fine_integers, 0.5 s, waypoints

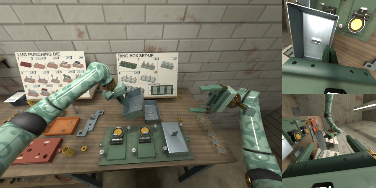R 407 -248 292, -1 100 1, 1 -1 100, 110. L 507 65 184, -5 -43 -90, -1 90 -43, 2. Base. Camera 138 -4 570, 75 -4 -65, -5 -100 0
40664,-24764,29243,-15,-22059,-22195,11000,50664,6479,18365,-99,-30114,6827,185,0,0,0

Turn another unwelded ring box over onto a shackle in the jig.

40631,-24558,29308,-11,-22066,-22196,11000,46744,5464,21653,-40,-27992,13513,0,2,3,2
